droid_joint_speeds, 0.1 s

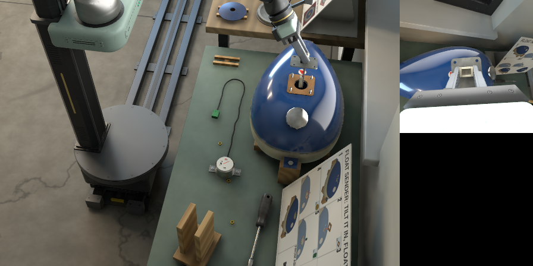R joints 34 41 32 91 -72 30 36, 719 -185 292, 56 -30 -77, 1 -93 37, 30. Torso joints 583. Camera 680 -1315 1399, -14 59 -80, 98 19 -4

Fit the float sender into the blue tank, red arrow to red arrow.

[0.47, 0.19, 0.41, -0.10, 0.56, -0.13, -0.56, 0.82, 0.000]
